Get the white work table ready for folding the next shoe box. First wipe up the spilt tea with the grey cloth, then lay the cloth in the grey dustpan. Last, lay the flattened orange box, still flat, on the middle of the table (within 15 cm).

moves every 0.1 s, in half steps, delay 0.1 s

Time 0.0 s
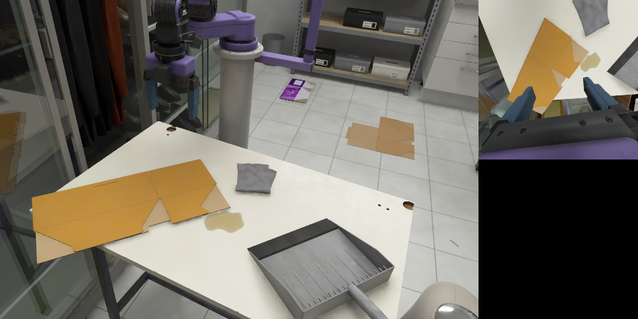C535 R467609439500600500594500465094e472508491

hold
R492512500500504500500
R478530497500512500500
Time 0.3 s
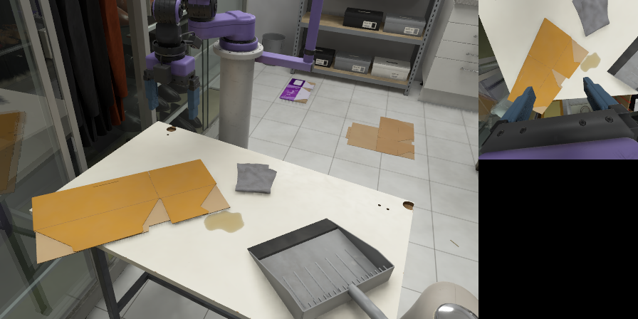C535 R467609439500600500594500465094e472508491

R462550494500520500500
R452568491500524500500
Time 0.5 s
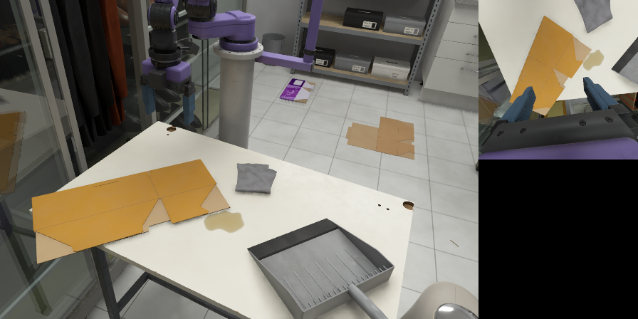C535 R464614439500600500591500459094e471510489

R444578491500528500500
R442580491500530500500
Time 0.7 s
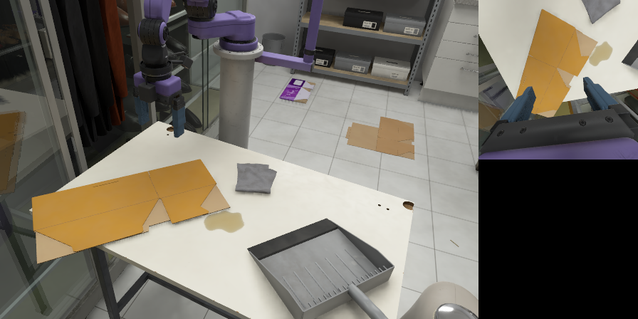C535 R458622438500600501587500450094e467514484

R442580493500530500500
R440582493498532500500
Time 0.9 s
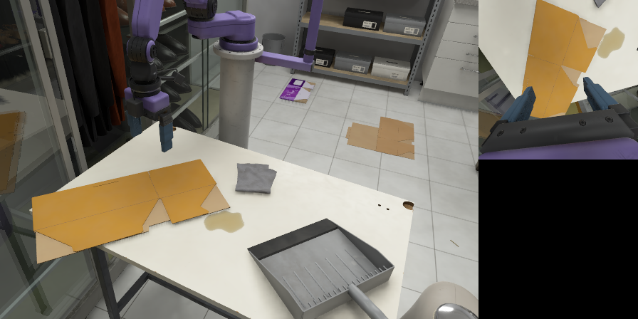C535 R452631437500600501580500440094e463520479

R446578491498532502500
R456570494500532502500
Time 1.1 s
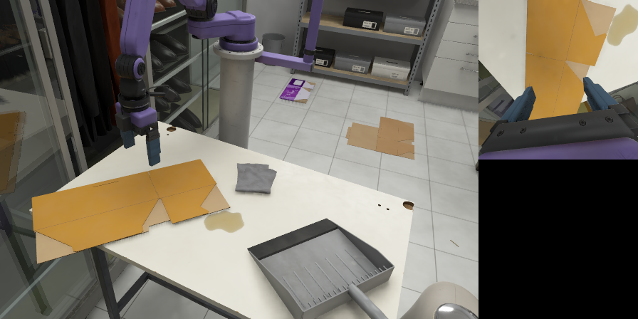C535 R445640436501600500572500431094e458527475

R468566494500528500500
R474568495500522500500
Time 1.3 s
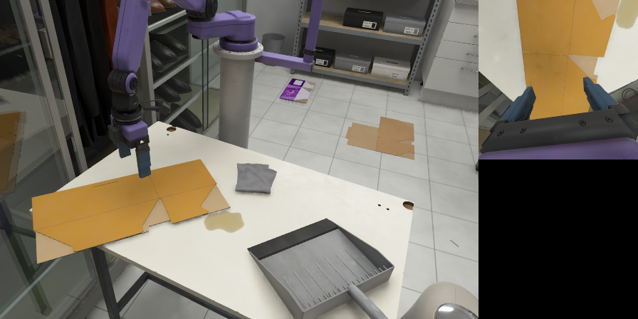C535 R441648435500600500563500423094e454534471

R480570497500518500500
R484572497498518502500
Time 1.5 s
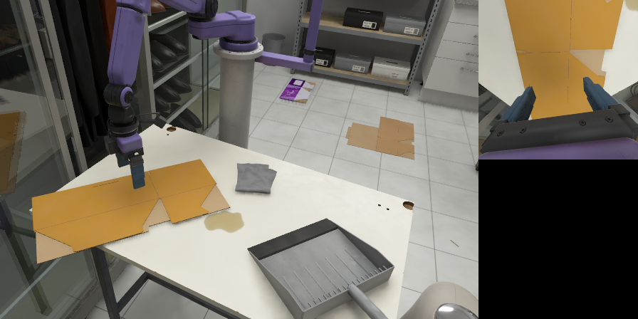C535 R438656435500600501557500418094e451540469

R490566499498518502500
R496554500500516500500
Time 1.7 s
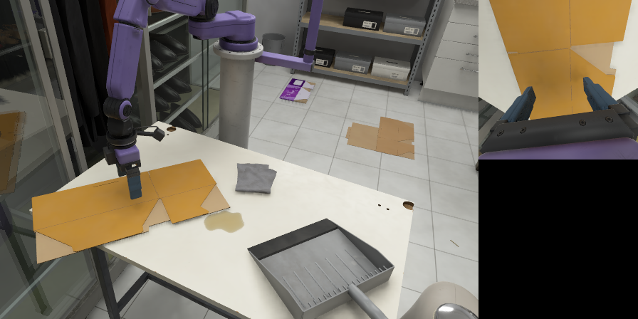C535 R437666435500600500549500413094e449550465

R498536500500510500500
hold
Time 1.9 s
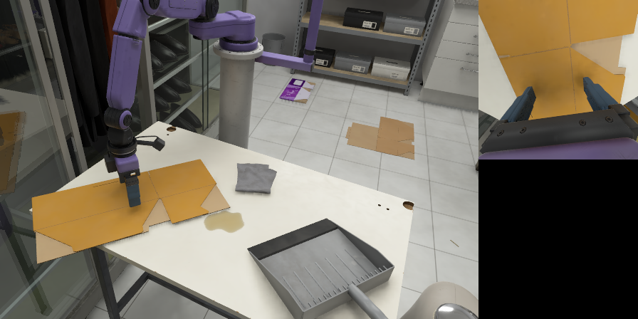C535 R436670435500600500546500411094e449552465

hold
hold
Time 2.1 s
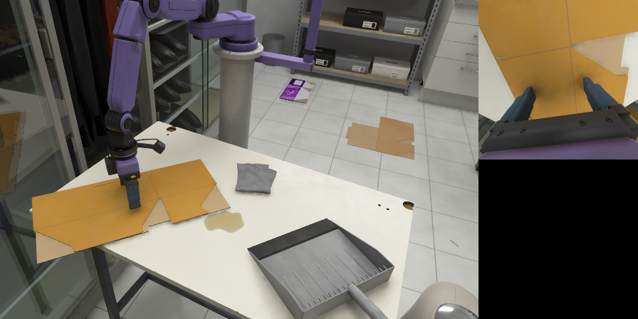C535 R436670435500600500545500411094e449554464

R500500500
hold
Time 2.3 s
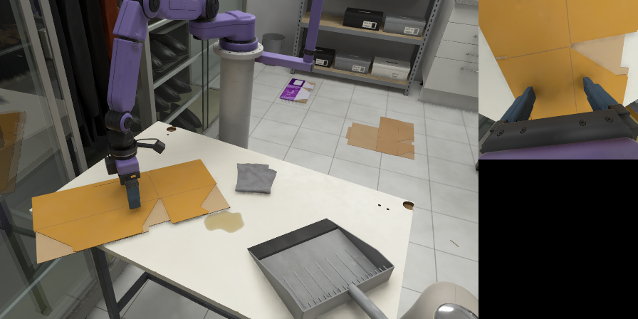C535 R436670435500600500545500411094e449554464

R500506500
R500510500
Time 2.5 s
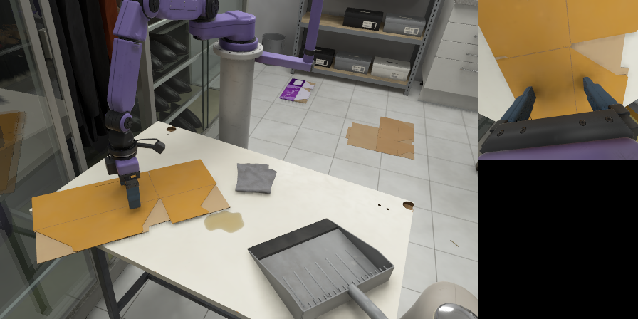C535 R436670435500600500545500411094e449554464

R500510500
R500510498
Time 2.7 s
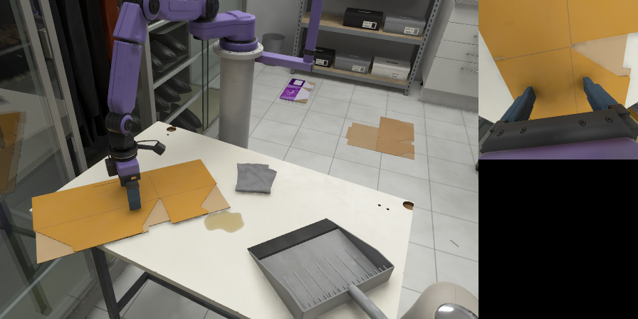C535 R436672435500600500546500411094e449555464

R500512500
R500512500
